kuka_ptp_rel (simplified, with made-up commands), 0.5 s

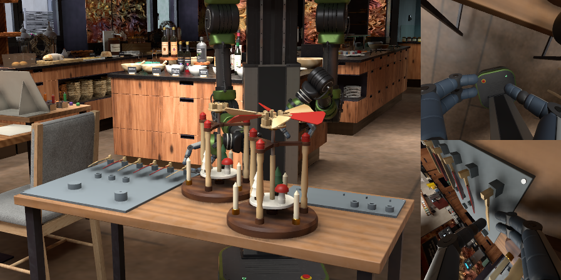R joints -14 0 86 -94 -100 -71, 492 -349 45, 25 -79 -56, 17 60 -78, 15, tips 0 -16 145, 12 15 147, -12 15 146. L joints -18 -6 129 45 -107 108, 382 39 109, 14 -9 -99, -29 -96 4, 40, tips 0 29 129, 12 -28 131, -12 -28 130. Torso joints 612. Base. Camera 2404 -277 539, -98 0 -21, 0 100 -1

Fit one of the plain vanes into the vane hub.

R: PTP_REL {A1 2.65, A2 -0.01, A3 -1.49, A4 -0.46, A5 3.01, A6 1.58}
R: GRIP(14.9)
L: GRIP(40.0)
